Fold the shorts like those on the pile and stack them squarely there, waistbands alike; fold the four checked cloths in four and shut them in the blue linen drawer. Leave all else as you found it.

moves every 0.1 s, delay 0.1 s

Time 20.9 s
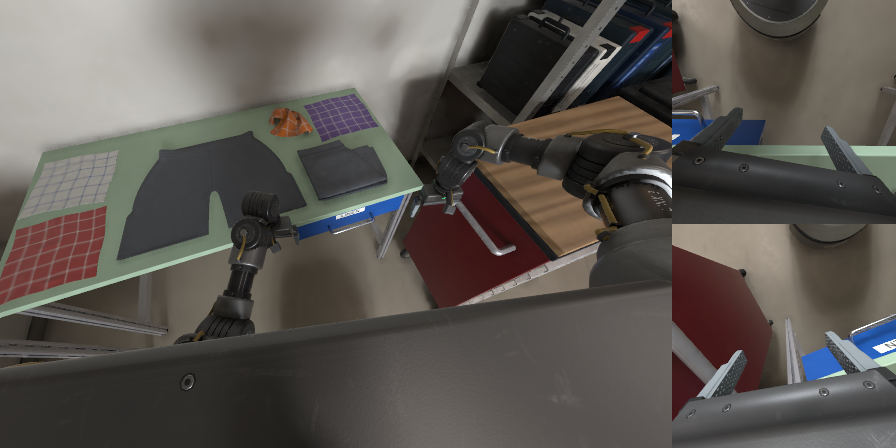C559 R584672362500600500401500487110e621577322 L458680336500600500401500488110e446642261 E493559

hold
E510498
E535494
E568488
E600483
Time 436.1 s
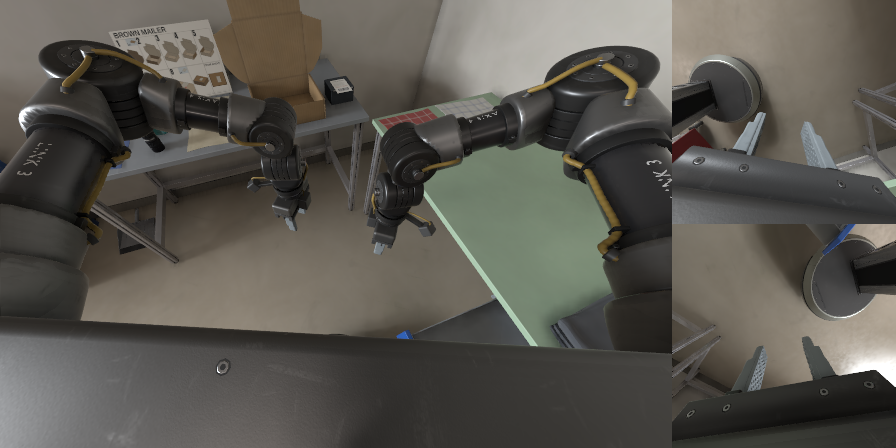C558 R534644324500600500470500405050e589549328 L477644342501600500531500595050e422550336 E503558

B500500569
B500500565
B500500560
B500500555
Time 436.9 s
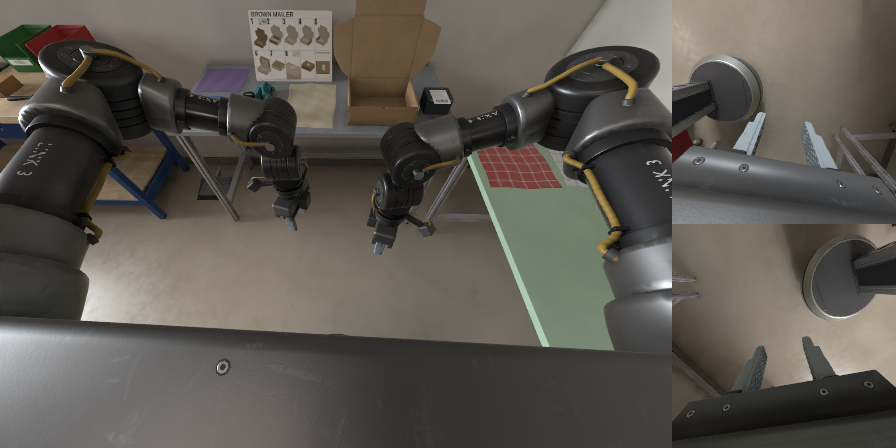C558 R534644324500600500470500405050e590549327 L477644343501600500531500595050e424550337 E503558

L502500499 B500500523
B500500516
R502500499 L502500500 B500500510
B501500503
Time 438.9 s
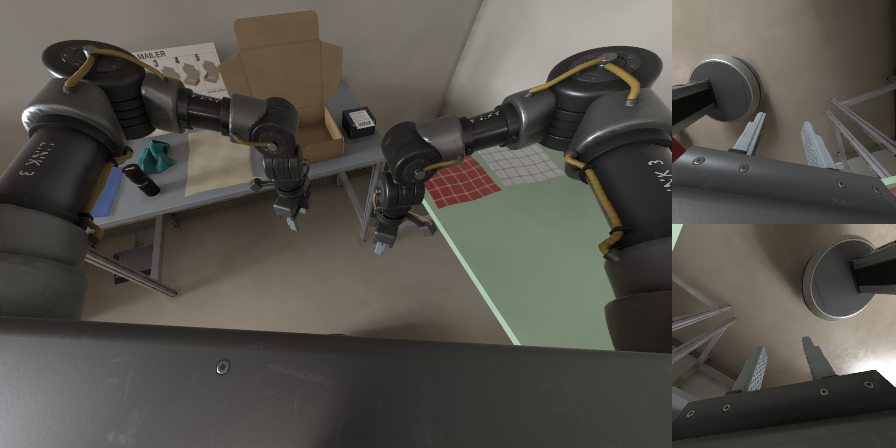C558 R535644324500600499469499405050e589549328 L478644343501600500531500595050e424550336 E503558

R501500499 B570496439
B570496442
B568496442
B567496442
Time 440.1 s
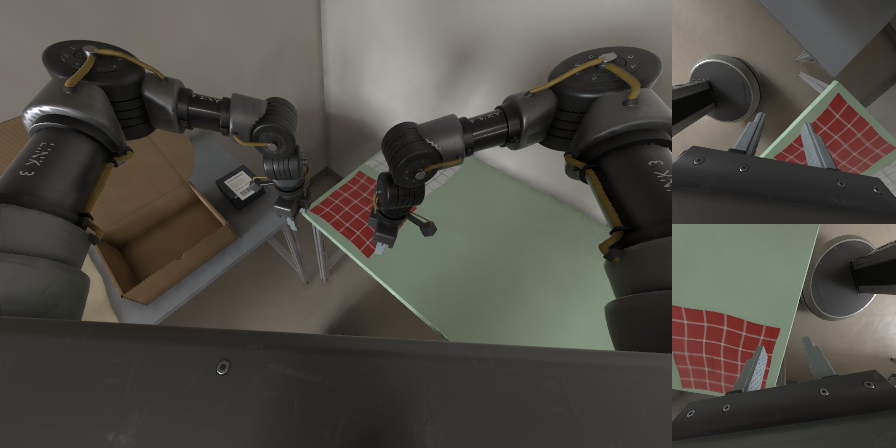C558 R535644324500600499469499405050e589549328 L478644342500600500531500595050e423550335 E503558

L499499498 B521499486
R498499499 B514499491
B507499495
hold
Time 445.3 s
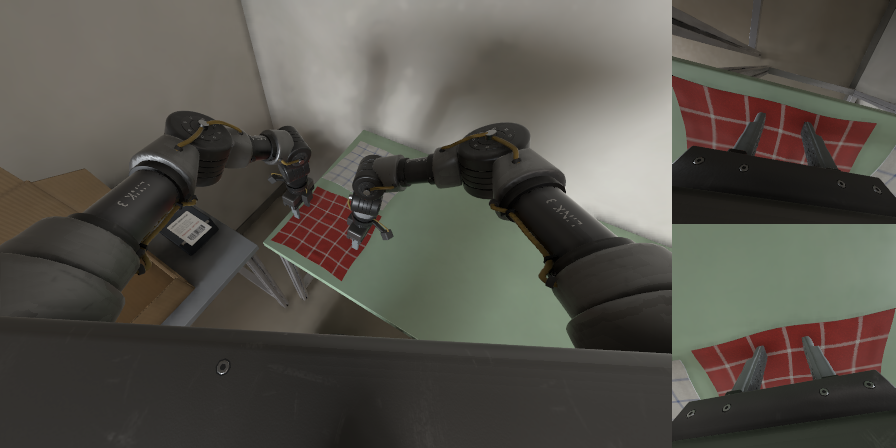C558 R524679344500600500448500414050e572575328 L474679375499600500552500586050e443574335 E503558

L500500500
hold
R500501500 L500502500
R500503499 L500503500
R500505499 L501505500
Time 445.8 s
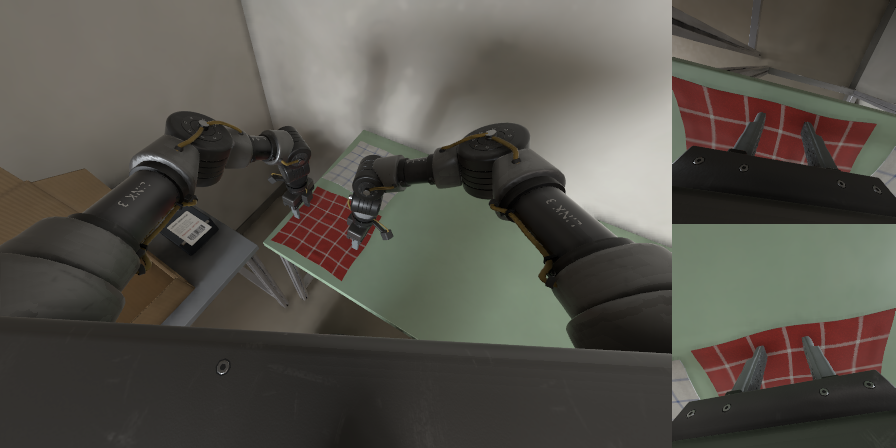C558 R524679344500600500448500414050e572575328 L474679375500600500552500586050e443575335 E503558

R500505500 L501505501
R500505500 L501505501
R500504500 L500504501
R500504500 L500504500
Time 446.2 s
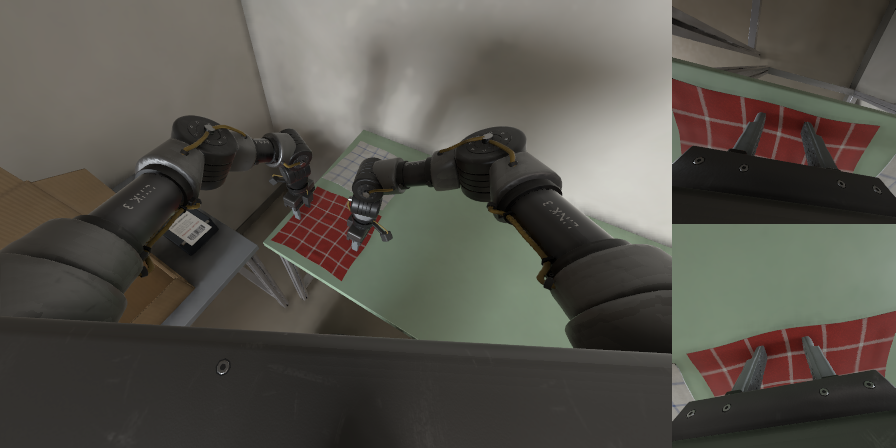C558 R524681344500600500448500414050e571577327 L474681375499600500552500586050e445577334 E503558

L500504500
R500503500
hold
hold
hold
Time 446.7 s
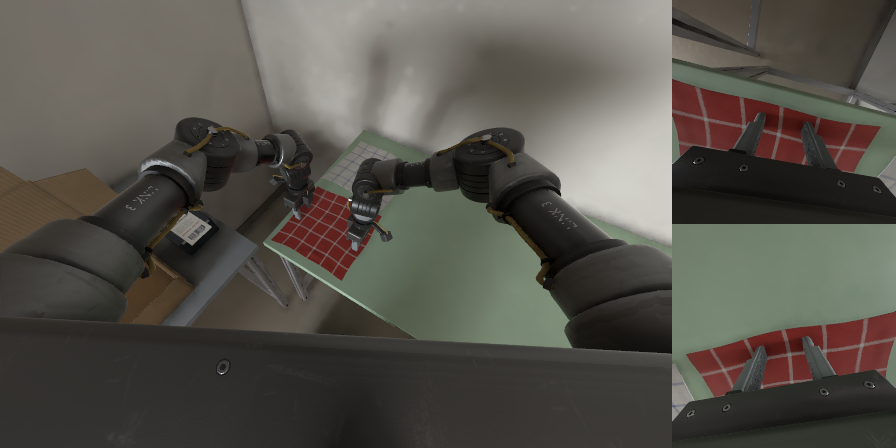C558 R524681345500600500448500414050e571577328 L474681376499600500552500586050e445577334 E503558

hold
R500503500500501500494 L500503500499500499494
hold
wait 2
R500502500500500500495 L500503500500501500495
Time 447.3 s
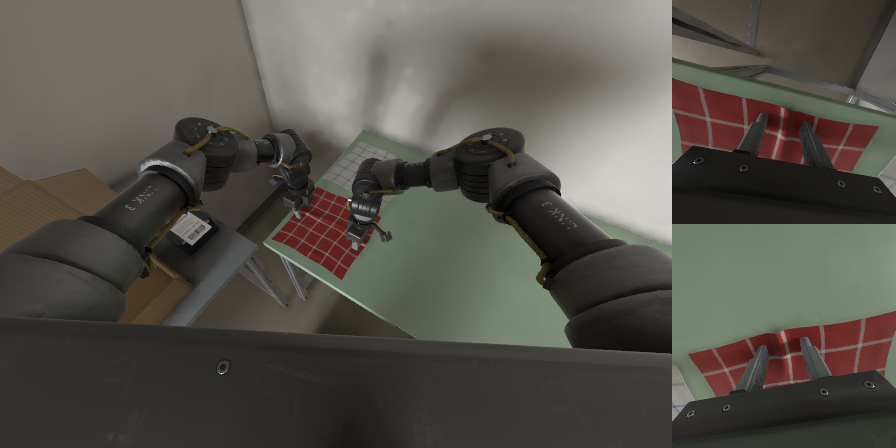C558 R524681345500600500448500415045e571577328 L474681376500600500552500586045e445577334 E503558

hold
R500503500
hold
R500503500500500500495 L500503499500500500495
hold
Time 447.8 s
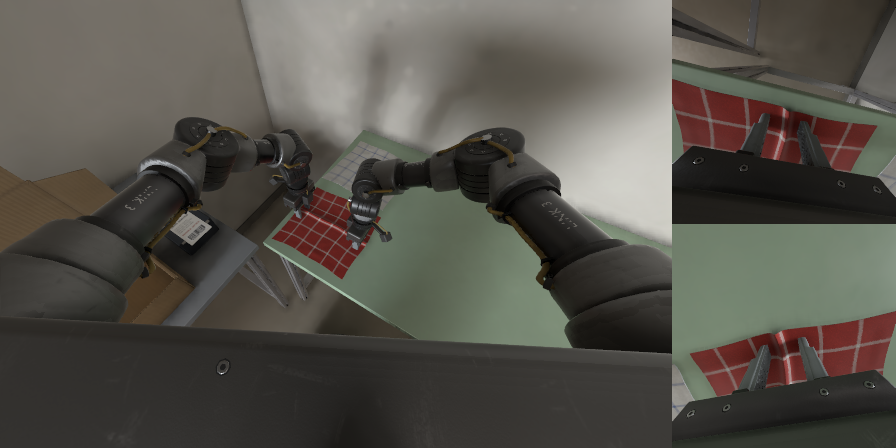C558 R524681345500600500448500415035e571577328 L474681376500600500552500585035e445577334 E503558

hold
L500503500
R501502501500500500495 L500503500499500500495
hold
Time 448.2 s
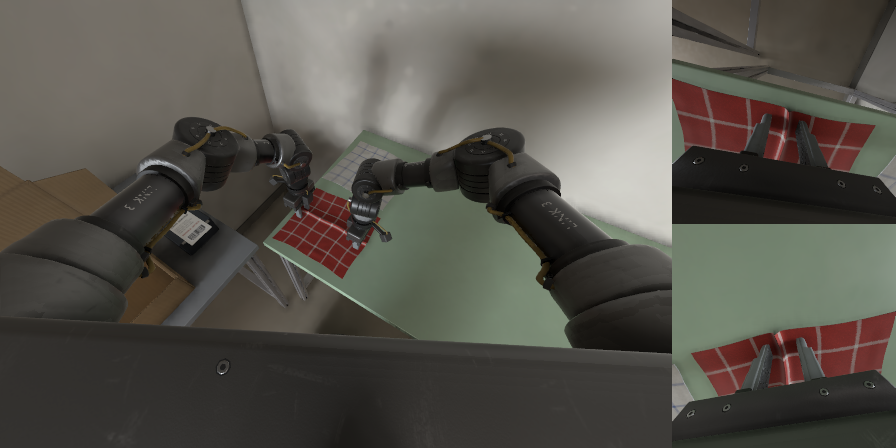C558 R524681344500600500448500415031e571577328 L474681376500600500552500585030e445577334 E503558

R501503501
hold
R500503500500500500495 L500503500500500500494
hold
hold
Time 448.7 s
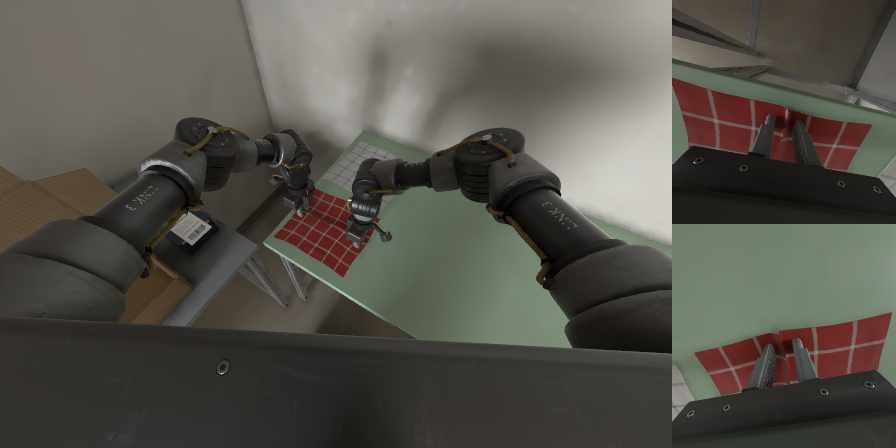C558 R524681345500600500448500415026e571577328 L474681376500600500552500585024e445577334 E503558

hold
R501502501500500500494 L500504499500500500495
hold
R501503501 L500503499
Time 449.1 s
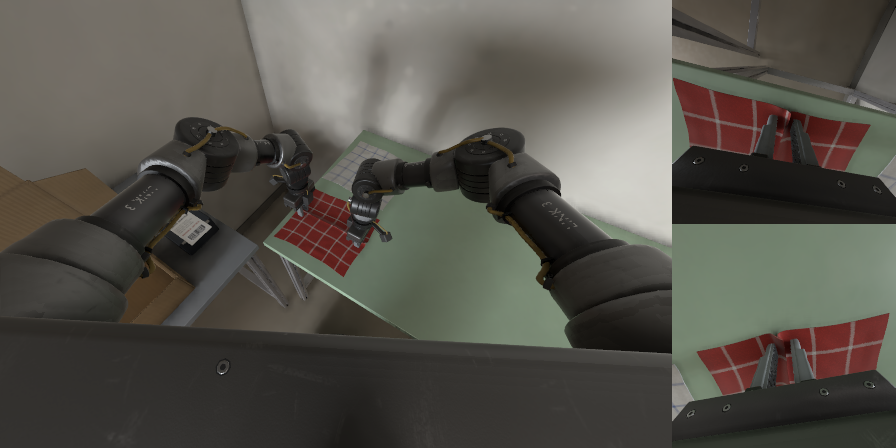C558 R524681345500600500448500415020e571577328 L474681376500600501552500585020e445577334 E503558

hold
R500503500500500500495 L500503500499500500495
hold
hold
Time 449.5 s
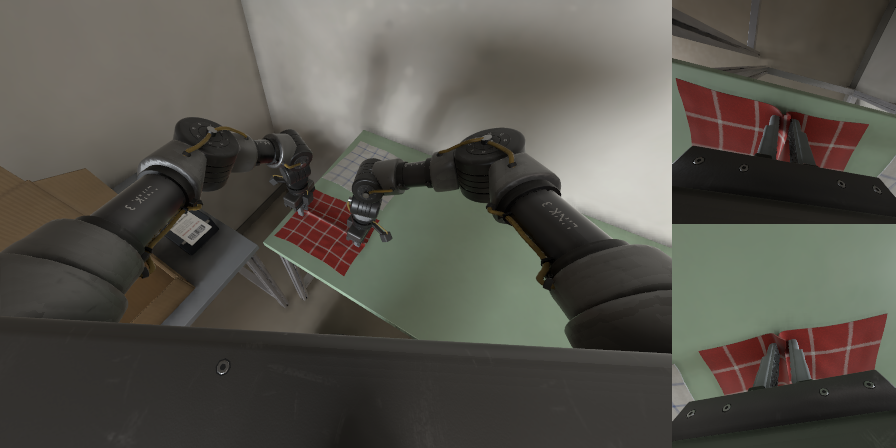C558 R524681345500600500448500415015e571577328 L474681376500600500552500585015e445577334 E503558

hold
R501503500499500500492 L500504500500500500493
R501503500499500500492 L500503500500500500492
hold
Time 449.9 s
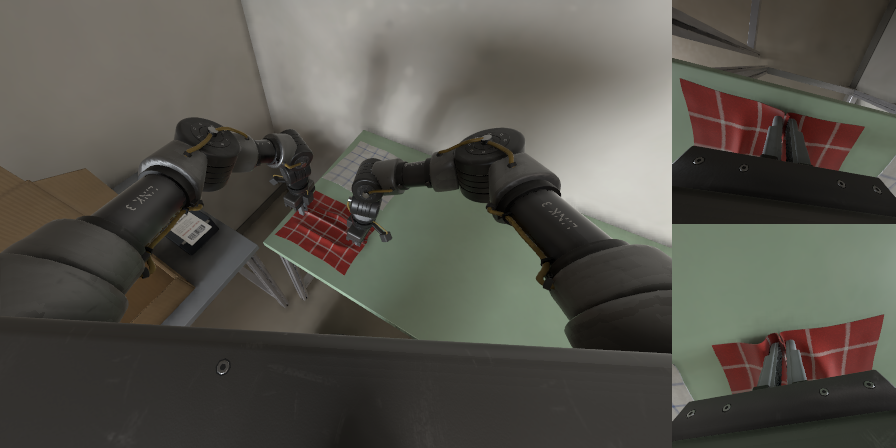C558 R524681345500600500448500415009e571577328 L474681376499600500552500586006e445577334 E503558

R501503501500500500500
hold
hold
R501503500
hold
L500504500
hold
hold
L499503500
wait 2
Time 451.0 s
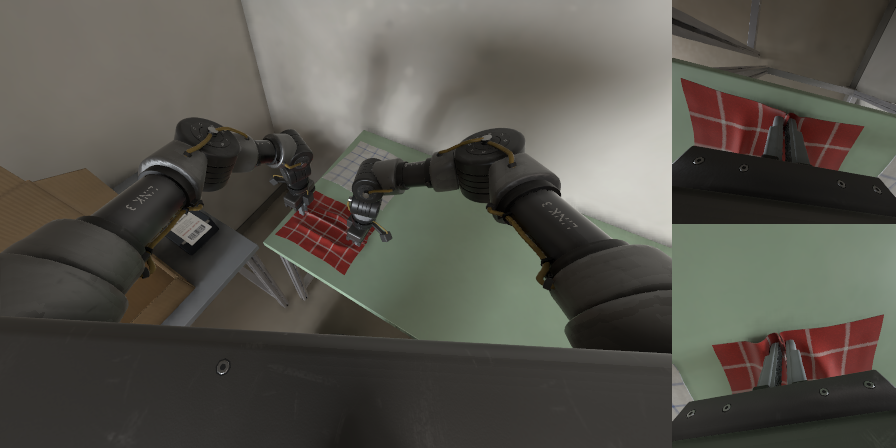C558 R524681345500600500448500415009e571577328 L474681376499600500552500586006e445577334 E503558

hold
hold
hold
hold
hold
L500504500
hold
hold
L499503500
hold
hold
hold
hold
hold
hold
L500504500
hold
hold
L499503500
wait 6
L500504500
hold
hold
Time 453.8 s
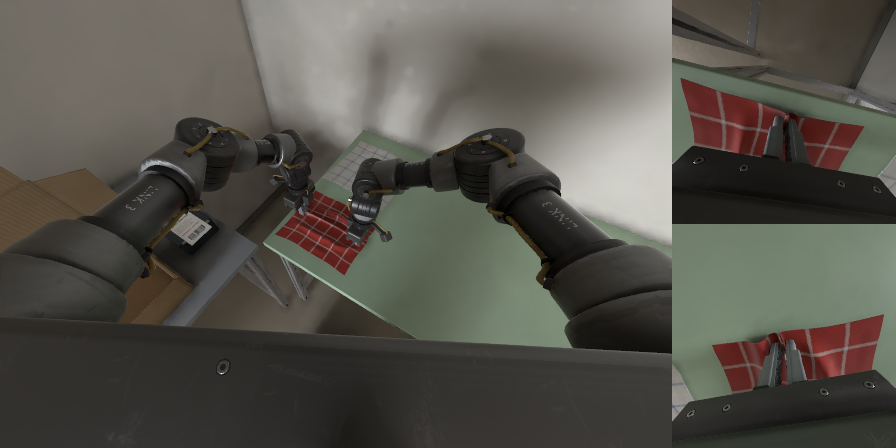C558 R524681345500600500448500415009e571577328 L474681376500600500552500586006e445577334 E503558

L499503500
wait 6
L500504500
hold
hold
R501498500 L499498500
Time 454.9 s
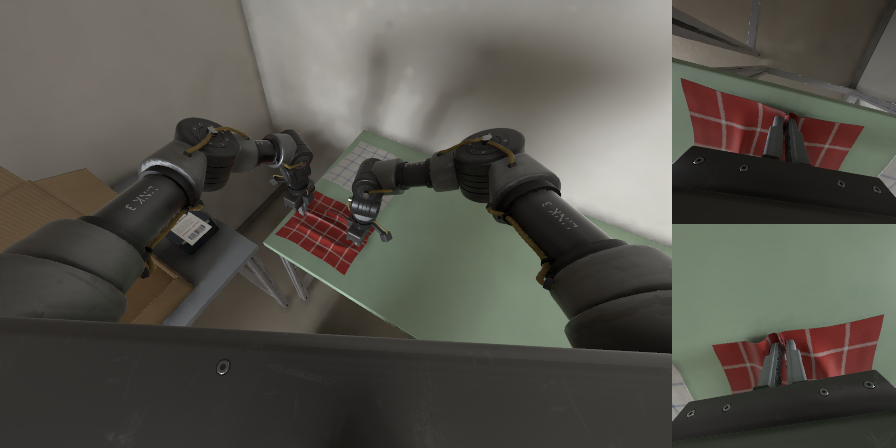C558 R524681345500600500448500415009e571577328 L474681376500600500552500586006e445577334 E503558

R501492500 L499492499
R501486501 L499485500500501499495
R501482500500501499500 L500481500
R500478500500501499495 L500478500
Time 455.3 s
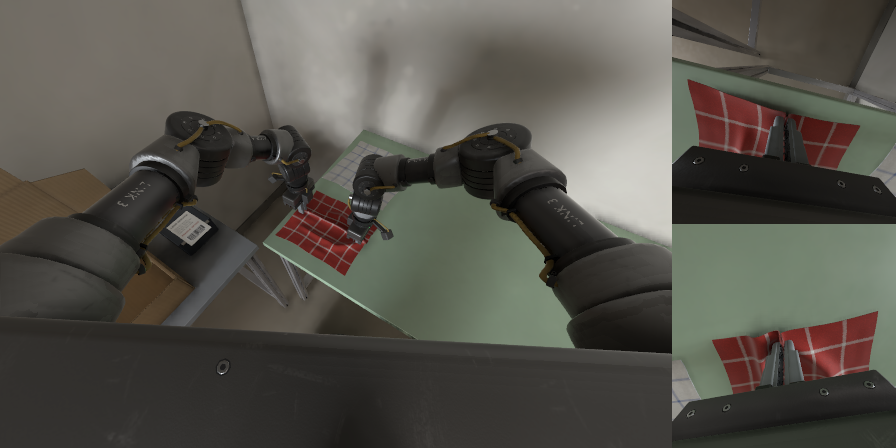C558 R524678344500600500448500415005e572575327 L474678375500600500553500585004e443574334 E503558

R499476500 L500477499
R501476501501500500500 L500475500
R501475501501500499500 L501474501500501499500
R502474501502500499500 L502473501501501499500
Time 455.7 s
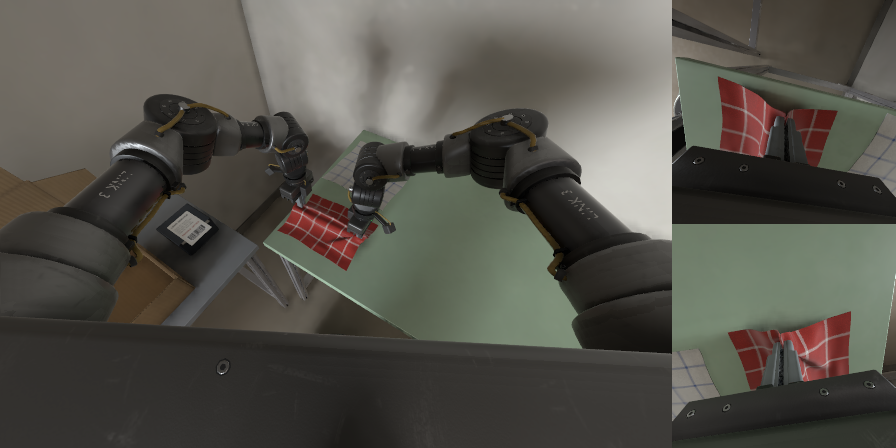C558 R525668345500600501447501415003e574569329 L474668375501600500553499585003e439568336 E503558

R502473501502501498500e501478503 L502473501502500499500
R503473501 L503473502502500498500
R504474501502500498500 L503474502502500498500
R505475501 L504476502502500499500
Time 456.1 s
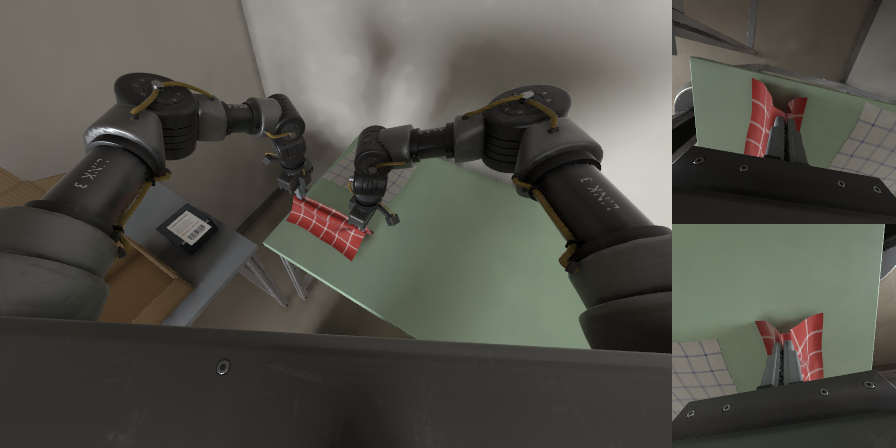C558 R525657345502600503447504416003e576561330 L475657376503600503553496585003e435560337 E503558

R504477501502500499500 L505477502502501499500
R505478502 L505478502
R504480502502500499500 L505479502502500499500e497485500
R504483501e501482500 L504483502e499486501
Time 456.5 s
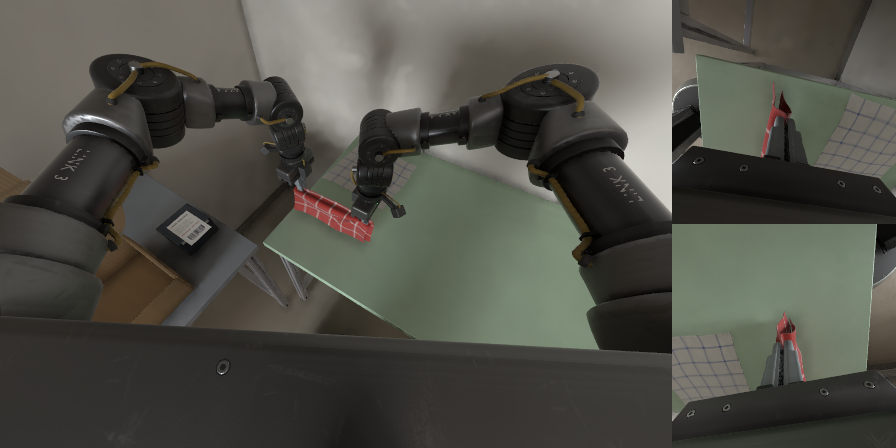C558 R527648346503600506447507416003e578554330 L477648377504600505554493584003e432554337 E503558

R503486501501500498500e500482501 L503486501501500499500
R502491500e498489500 L502491501
Re498495500
hold
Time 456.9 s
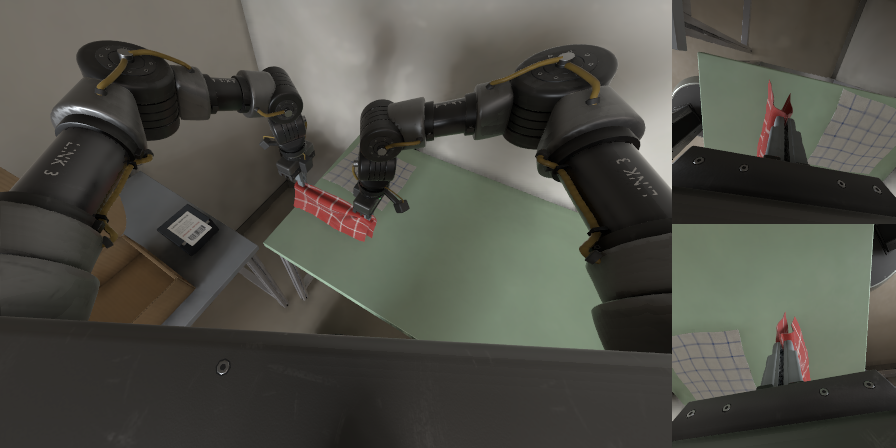C558 R528644346505600507447509416003e578548330 L478644378505600506553492584003e432550337 E503558

hold
hold
hold
L500500500501500500500
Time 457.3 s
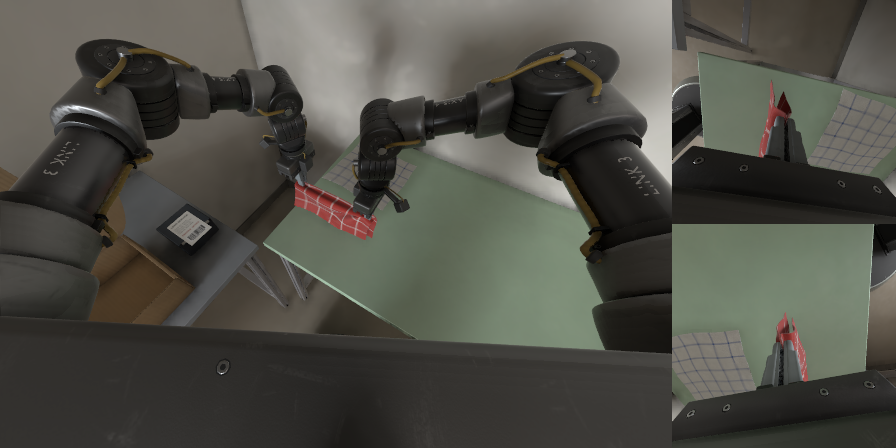C558 R528644346505600507447509416003e578548330 L478644378505600506553492584003e432550337 E503558

hold
hold
hold
hold
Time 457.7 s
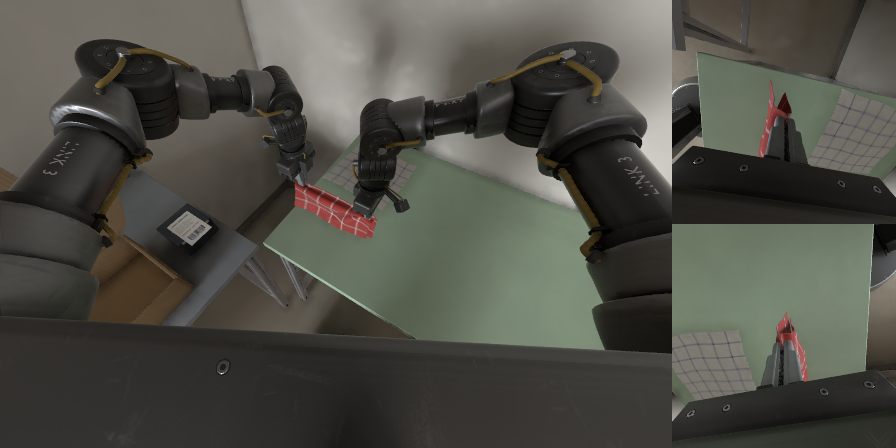C558 R528644346505600507447509416003e578548330 L478644378505600507553491584003e432550337 E503558

hold
hold
hold
hold
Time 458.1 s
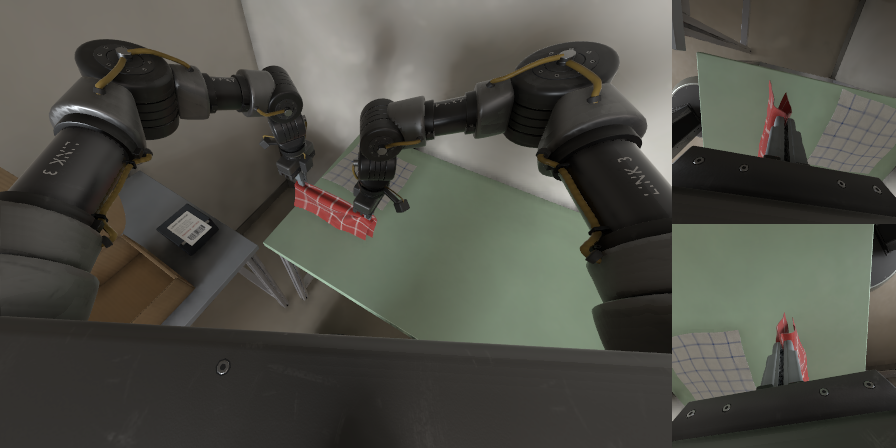C558 R528644346505600507447509416003e578548330 L478644378505600507553491584003e432550337 E503558

hold
hold
R507496502501501500500 L507496501501500500500
R514493504502501499500 L514493503502500499500
R520491505503500499500 L520491505502500499500
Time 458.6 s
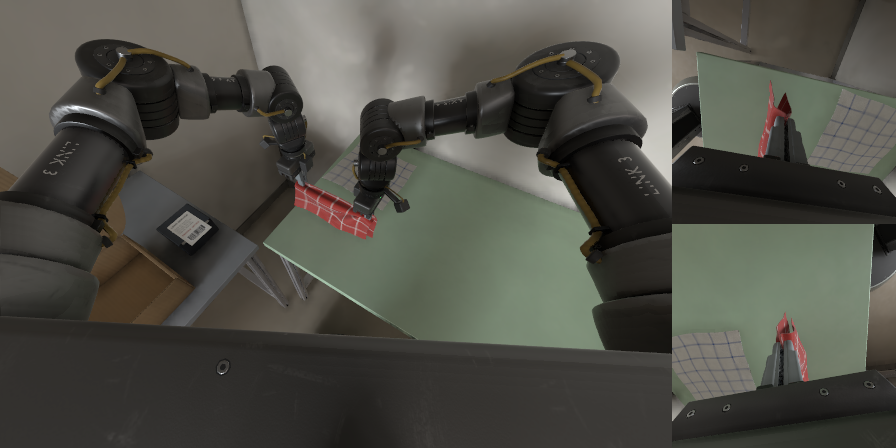C558 R529643346505600507447509416003e579548330 L479644378505600507553491584003e432550337 E503558

R521492505503500499500 L522492505503500499500
R523493505503500498500 L523493505503500498500
R523495505502500498500 L523494505504500498500
R524496505503500498500 L524496506504500498500
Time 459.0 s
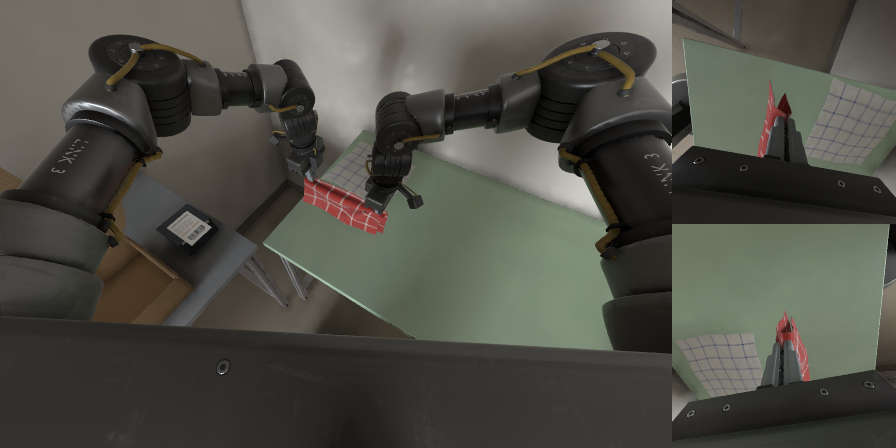C558 R537640348507599511446513417003e585545329 L487640380507599511553487584003e437549337 E503558

R525498506503500498500 L525498506504500498500
R527499505504500498500 L528500505504500498500
R529502506504500498500e518496495 L529502505504500498500
R532507505504500497500 L532507505505500497500
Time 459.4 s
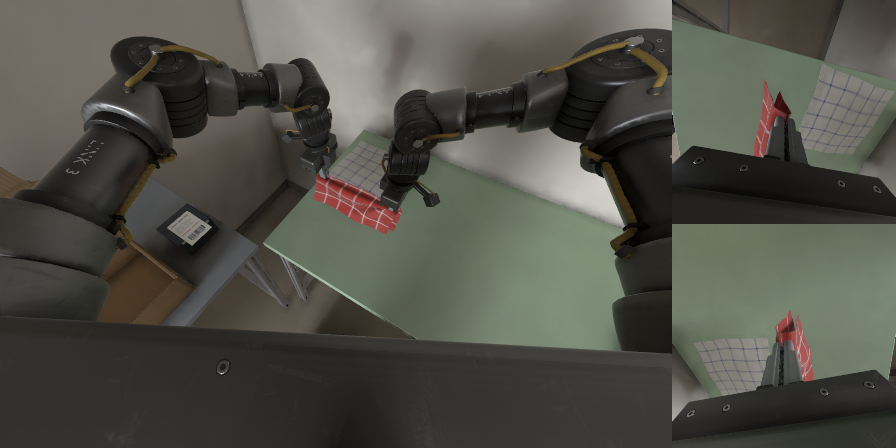C558 R547639350509598515447518417003e593544327 L497639382509598516553482583003e444550337 E503558

R532513505505500497500 L532513505505500497500
R528520503505500497500 L528519504505500497500
R521523502505500497500 L521523503505500497500
R508525495505500496500 L508525496505500496500
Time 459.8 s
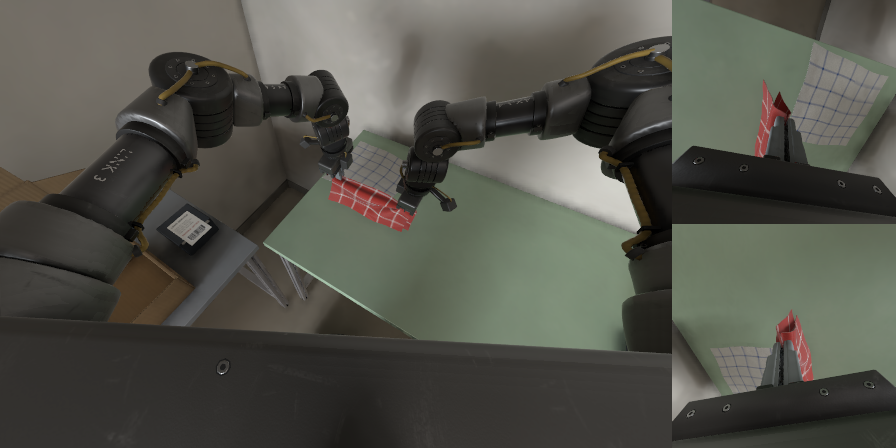C558 R559644352513597521448525418003e600546325 L509644384513597521552475582003e453555336 E503558

R495524488505500496500 L495524488505500496500e479514502
R485520480505500497500 L485520480505500496500e469509503
R482515476505500497500 L482516475505500497500e467508502
R483514473505500497500 L483515473505500497500
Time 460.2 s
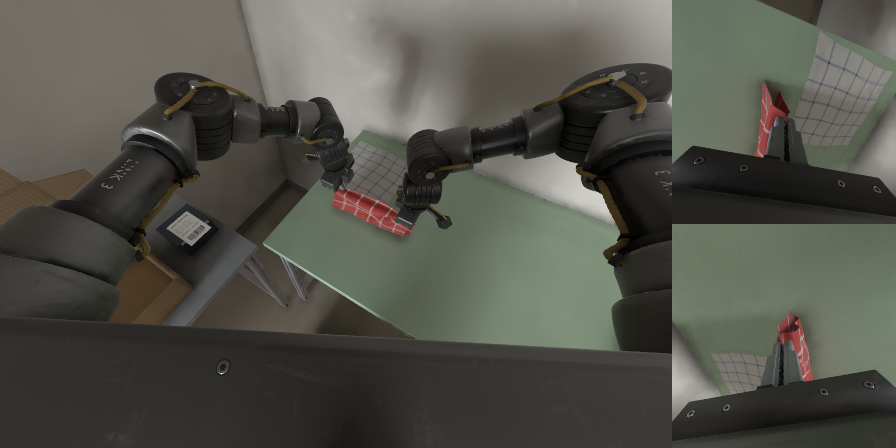C558 R558654347518594528449533421003e594555327 L508654379518594529550466580003e444561337 E503558

R485515475504500497500e464510507 L485515475504500497500
R486517476504500497500e457506507 L486517477504500497500
R485517478504500497500e457510505 L486518478504500497500
R486517479504500497500e461517502 L486518478504500497500
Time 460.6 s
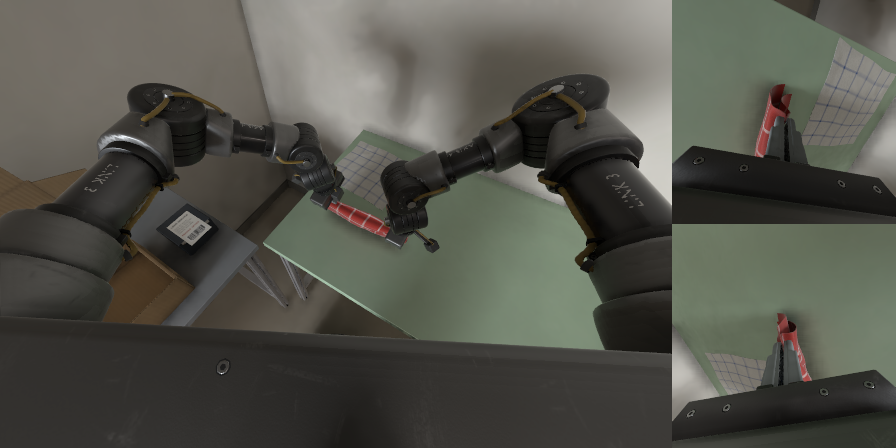C558 R552659339521592533450539423003e583558329 L503659371521592534549460578003e435565336 E503558

R487517480504500497500e461516501 L487517480504500497500
R489518481504500498500e458513499 L488518481504501498500
R489518482503500498500e462515497 L489518483503501498500
R490518484503500498500e467519495 L490517484503500498500
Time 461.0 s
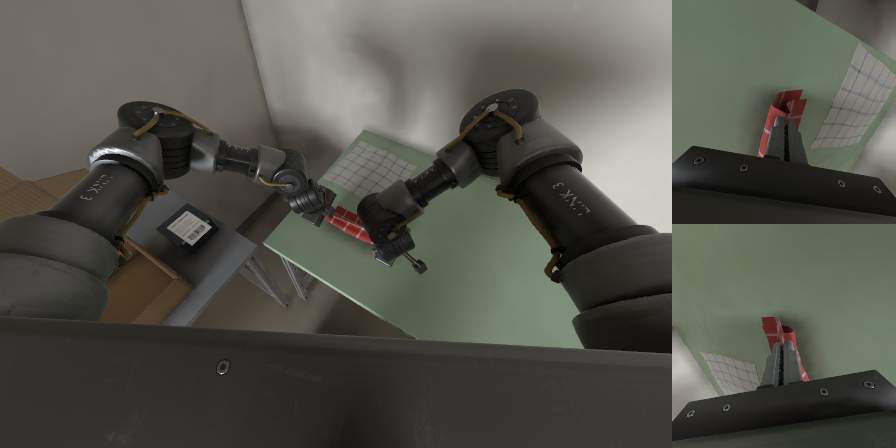C558 R548666331524589538452545425003e568564330 L498666362524589539548454575003e428571335 E503558

R491516486503500498500 L491517486503500498500
R492516487502500498500 L492516487
R492515487502500499500 L492515488502500499500
R493514488 L493514489
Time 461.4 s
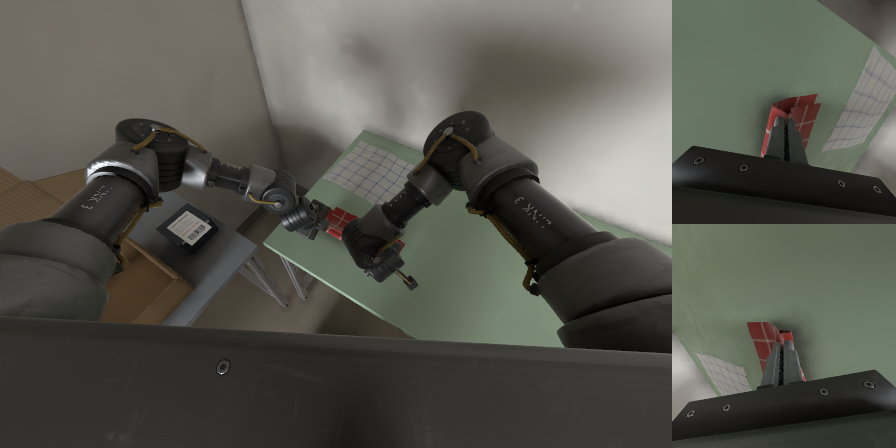C558 R544673325526587541453549426003e557571328 L494673357526587542547451573003e423577332 E503558

R494512489 L494512490
R496507494 L496507494
L498503497
hold
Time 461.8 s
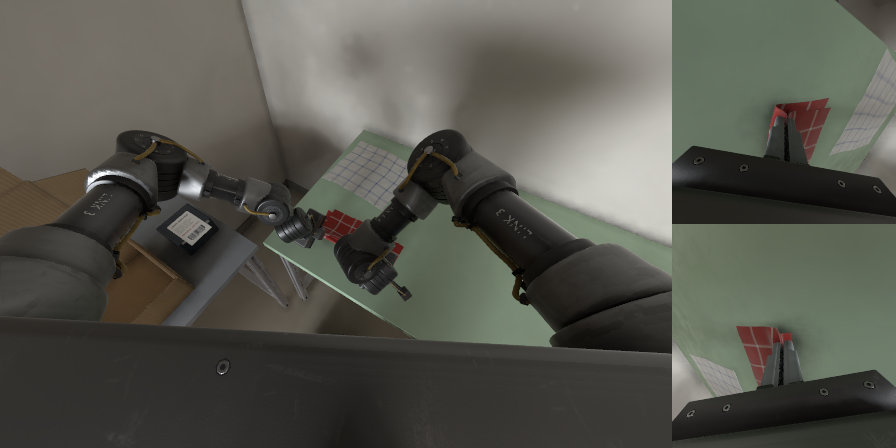C558 R541678321526587542453550427003e552577326 L492678353527586543547450573003e420581331 E503558

hold
hold
R498500498 L498500499
R496500497 L496500497
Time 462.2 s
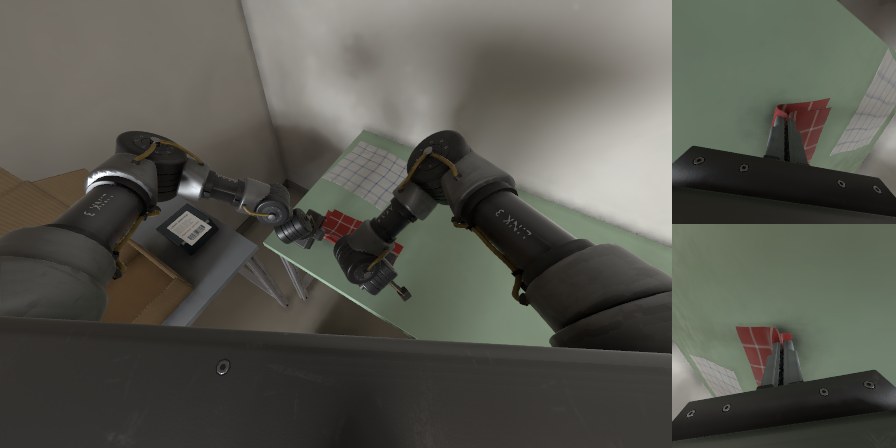C558 R541678321526587542453550427003e552577326 L492678353527586543547450573003e420581331 E503558

R494500496 L494500496
R493499496500500499500 L493500496
R492499495 L492500495
R492500494 L492500495
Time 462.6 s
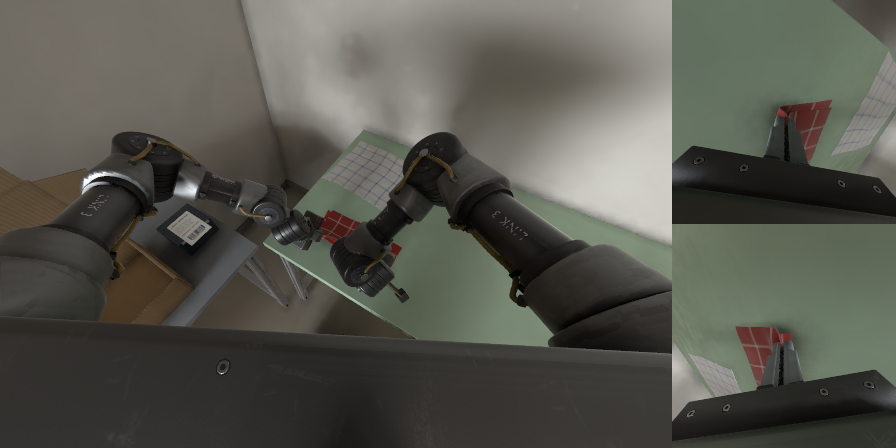C558 R539678320527587542453550427003e549578325 L490678351527586543547450573003e418581330 E503558

R492500494 L492499494
R492500495 L492499495
R493499495 L493499495
R493499495 L493500496499500500500
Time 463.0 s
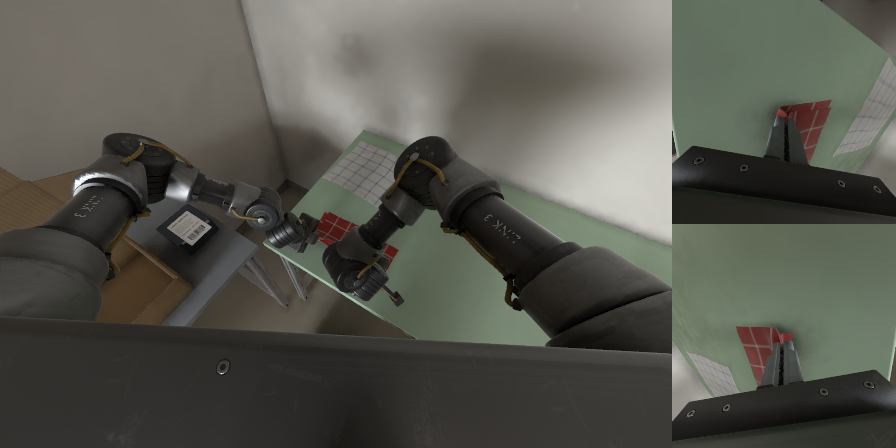C558 R536678318527587542453550427003e546579324 L487678349527586543547450573003e414581329 E503558

R494500496 L494500496
R495500497 L495500496e496497500
hold
L499500499
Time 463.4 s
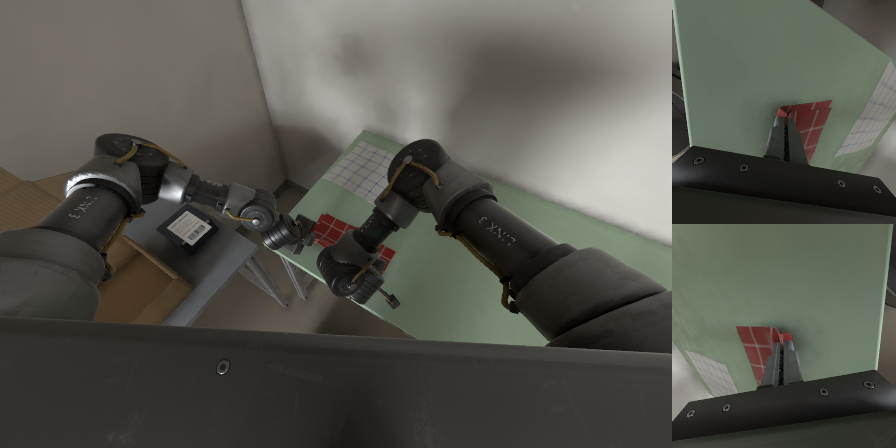C558 R534678316527587542453550427003e543579323 L484678348527587542547450573003e412580329 E503558

hold
hold
R501497500e498495501 L501497501
R502494501e498492502 L502494502
R503492502e500490503 L503491502
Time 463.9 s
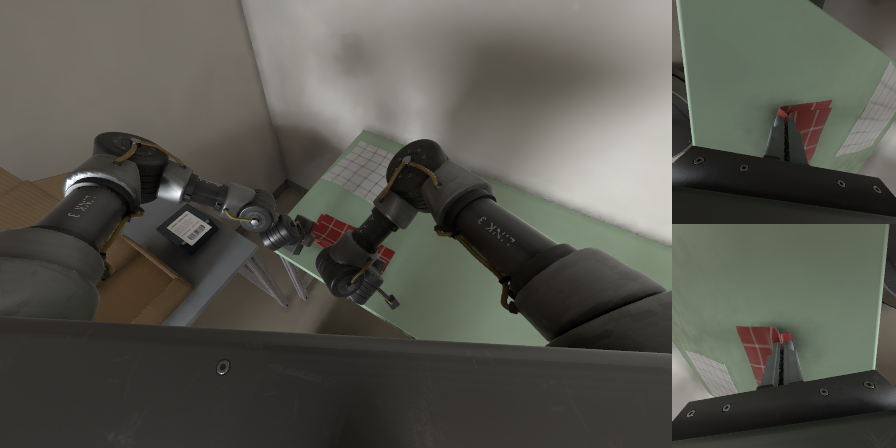C558 R534677316527587542453550427003e542578323 L484677348527587542547450573003e412579329 E503558

R504491502e501490503 L503490502
R504490503 L504489503
R504489503 L504489503
R504489503e500486504 L504489503
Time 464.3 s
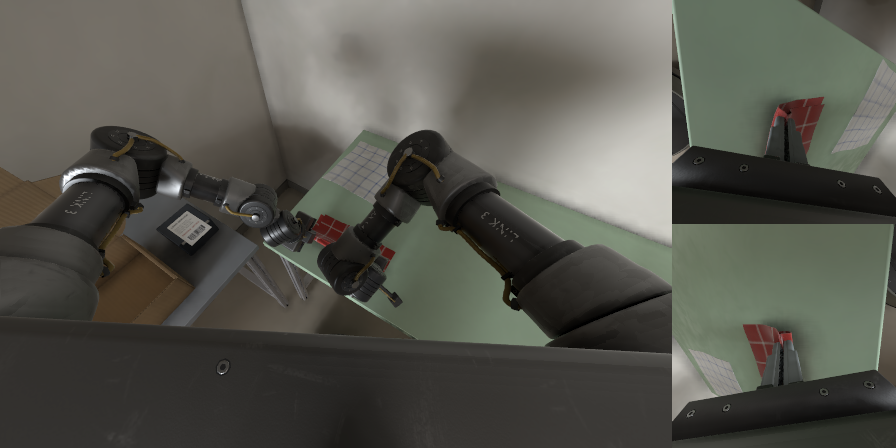C558 R535674317527587542453550427003e543575324 L485674349527587542547450573003e413577330 E503558

R504489502e497484503 L504489503
R504490502e494484501 L504490503501499500500
R503493502e495486501 L503492502
R502496501
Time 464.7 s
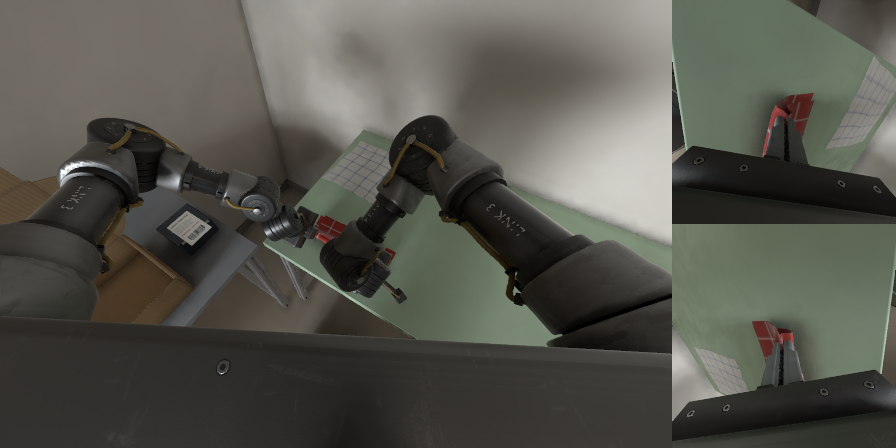C558 R536669318527586542454550427003e542568325 L487669350526587542546450573003e414574331 E503558

hold
hold
hold
hold
R500502499 L499502499
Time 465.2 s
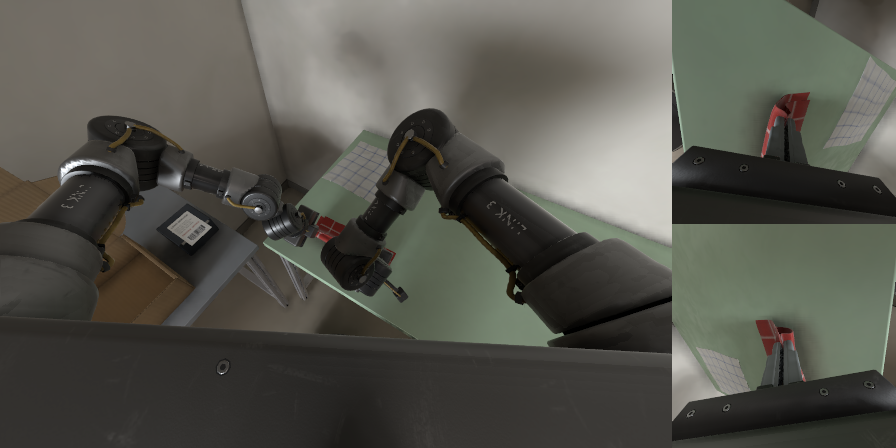C558 R537669318527587542453550427003e541567325 L487669350526587543546450573003e415574331 E503558

R499505499 L498505498
R498508498499500500500 L498508498499501500500
R497509497 L497510497
R497510496 L497511497
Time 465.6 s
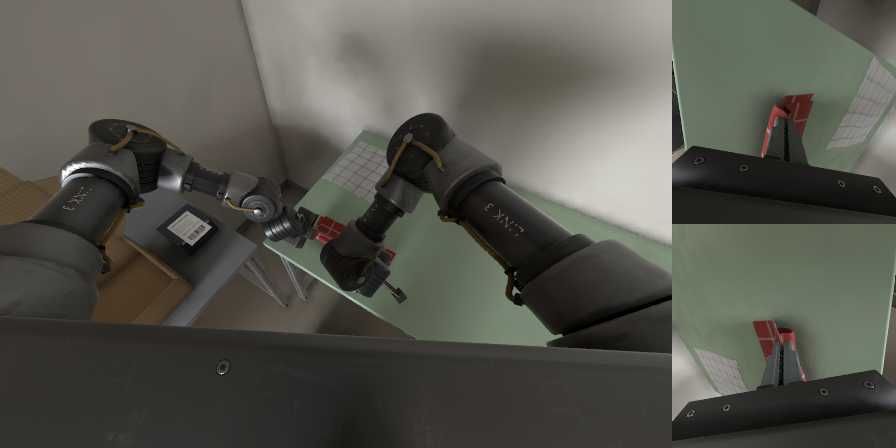C558 R536671318527587542453550427003e541569325 L486671349527587542547450573003e414575331 E503558

R497511497 L497511496
R498511497 L498510497500500500500
R498510497499500501500 L498510497
R498508497 L498509497499500500500
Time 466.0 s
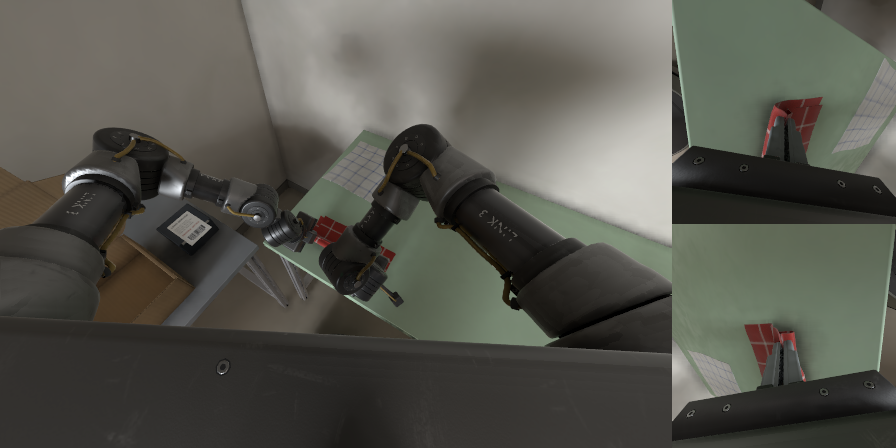C558 R535675317527587541453549427003e541573324 L485675348527587541547451573003e413578330 E503558

R498507498 L498507498
R499505498 L499504498
hold
R500500500
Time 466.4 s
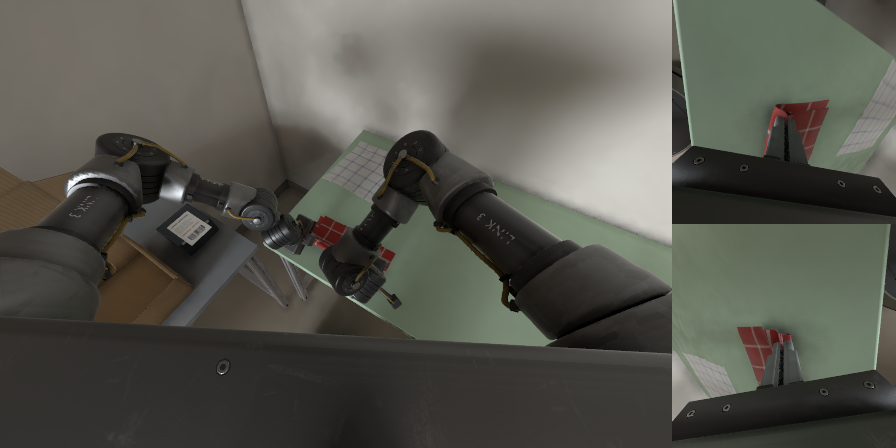C558 R535678316526588541453548426003e541575323 L485678347527587541547451574003e412580329 E503558

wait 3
R500499499500500500510 L500499500500500500510
R500498498500500500511 L499498499500500500511
R499498498
R499498498501500500515 L499498499500500501513
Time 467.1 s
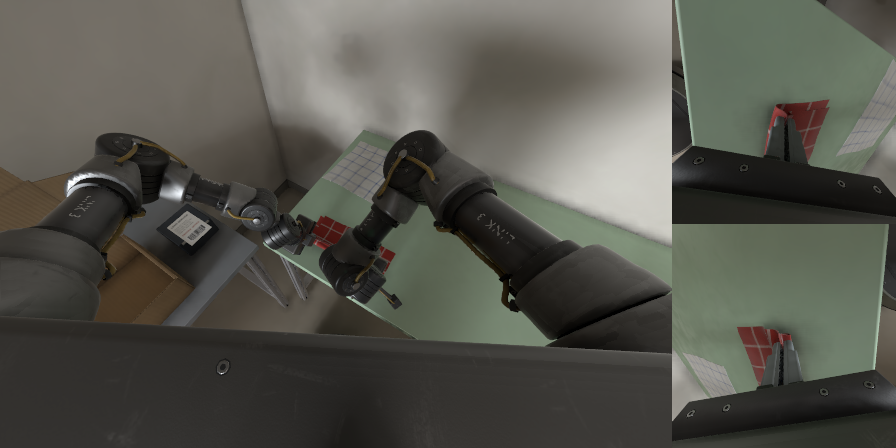C558 R534677316526588541453548426006e541575323 L485677347527587540547452574008e412580329 E503558

R500498498 L499498500
R500497498 L499497500
R501497498 L499497500
R501497498 L498497500e500495502
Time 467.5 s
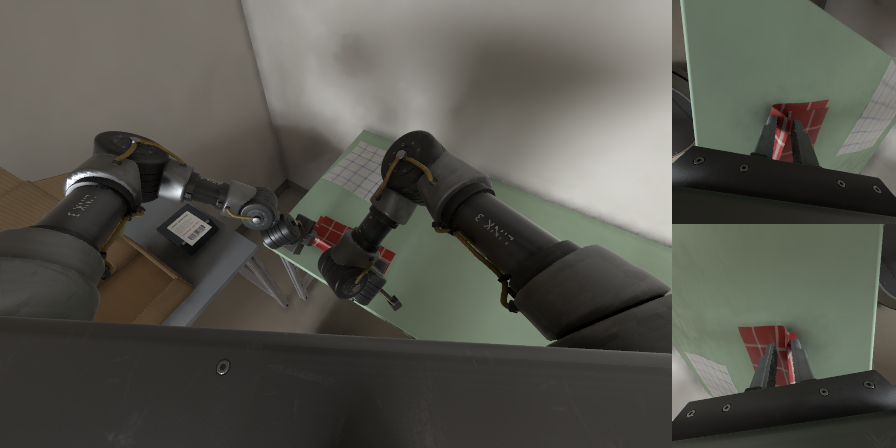C558 R534677315526587541453549427021e540575323 L484677347526588540547452574021e412580329 E503558

R503498497499500501500 L496498501
R505498496 L494498503499500501500
R509498494498500501500 L491498504
R510498492 L489497506499500501500
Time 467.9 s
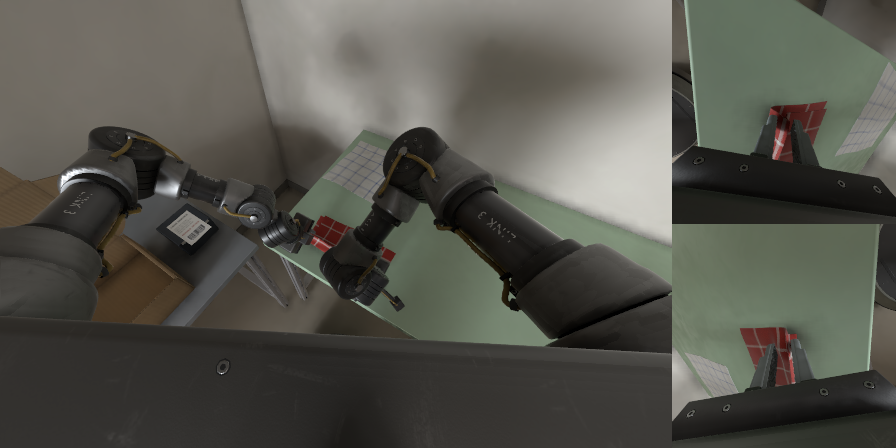C558 R535675314525588541452548426021e541574323 L483675347526588540547452574021e412577330 E503558

R511497492e512503504 L488497506499500501500
R510497493499500501508e518508503 L488497507499500501507
R510496493498500501500e521506505 L488496507498500501500
R510495495497500502500 L489494507497500502500
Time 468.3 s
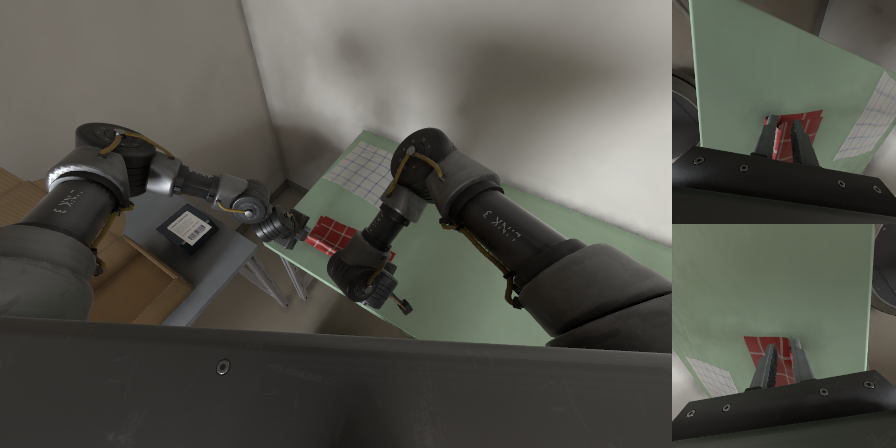C558 R540674311524589539452546425021e548576325 L478674350524589539548454575021e408575329 E503558

R509492496497500502500 L490491508496500502500
R508489497497500502500e509482507 L490489509496500502500
R508486497496500502500e507475507 L489487510496500502500
R507486498496500502500e510476507 L490486509497500503500
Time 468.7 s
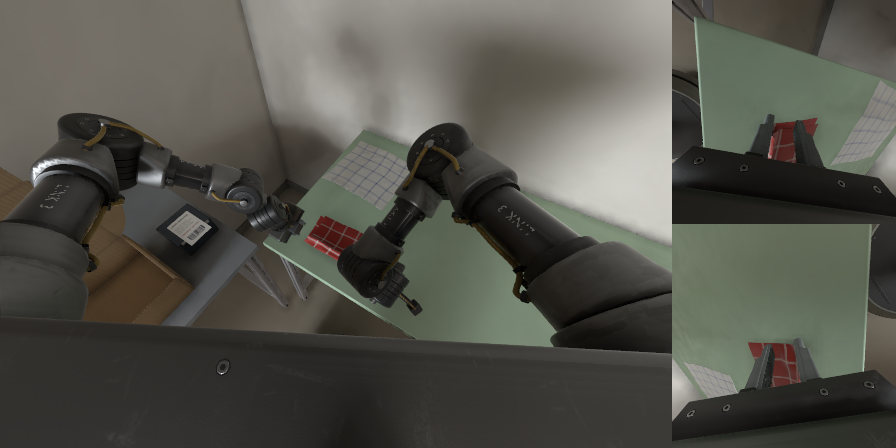C558 R543671309522591535451541423029e551570327 L473671353522591534549459577028e406569329 E503558

R505491499e509487504 L494490506498500502500
R503496499499500501500e506495502
Re502498501
hold
